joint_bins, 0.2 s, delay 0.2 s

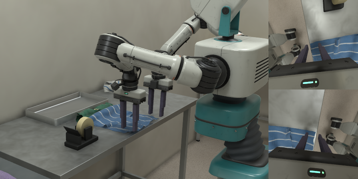R joints 118 21 -132 109 -70 52 161, 413 -103 857, 0 3 -100, -100 0 0, 46. L joints 107 31 -119 110 -81 65 163, 413 115 856, 0 -4 -100, 100 0 0, 46. Torso joints 334. Base. Camera -409 1339 1446, 53 -80 -28, -83 -56 3

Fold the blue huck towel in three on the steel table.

126 127 127 128 126 126 130 92 126 128 127 128 126 126 129 91 128 128 128 128
